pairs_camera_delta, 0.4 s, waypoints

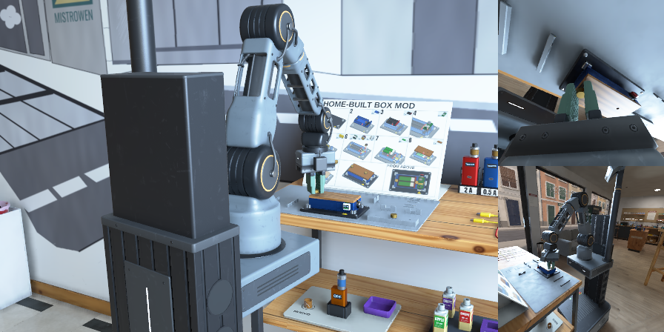R 182 60 1432, 3 98 22, 97 -8 22, 14. Base. Camera 1281, -3 -98 -21

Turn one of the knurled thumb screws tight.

position x=-1 y=-1 z=+0 rotation rx=+1.1 ry=+28.6 rz=+6.4 grip=-6 | base forward=+0 left=+0 turn_left=+0.0
